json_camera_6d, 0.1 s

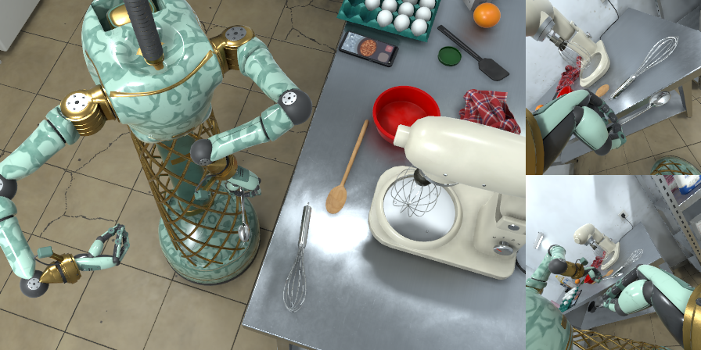R -307 118 1252, 39 -81 44, 89 45 3, 0, tips 12 34 104, 18 40 105, 3 41 105. L -44 47 1375, -9 44 89, -100 -6 -7, 0, tips 15 -28 91, 16 -44 92, 5 -33 62. Camera 2273, -3 -44 -90
{"right": {"position": [-0.307, 0.118, 1.252], "rotation": [0.223, -0.380, -0.898, 0.894, 0.447, 0.032], "gripper": 0.000, "thumb": [0.012, 0.034, 0.104], "index": [0.018, 0.040, 0.105], "middle": [0.003, 0.041, 0.105]}, "left": {"position": [-0.044, 0.047, 1.375], "rotation": [-0.025, 0.895, -0.445, -0.996, -0.062, -0.069], "gripper": 0.000, "thumb": [0.015, -0.028, 0.091], "index": [0.016, -0.044, 0.092], "middle": [0.005, -0.033, 0.062]}}

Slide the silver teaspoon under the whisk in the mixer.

{"right": {"position": [-0.307, 0.118, 1.251], "rotation": [0.225, -0.381, -0.897, 0.893, 0.448, 0.033], "gripper": 0.000, "thumb": [0.013, 0.037, 0.103], "index": [0.019, 0.041, 0.105], "middle": [0.003, 0.041, 0.104]}, "left": {"position": [-0.017, 0.030, 1.370], "rotation": [0.066, 0.886, -0.459, -0.996, 0.031, -0.082], "gripper": 0.000, "thumb": [0.016, -0.036, 0.087], "index": [0.018, -0.036, 0.087], "middle": [0.005, -0.034, 0.063]}}
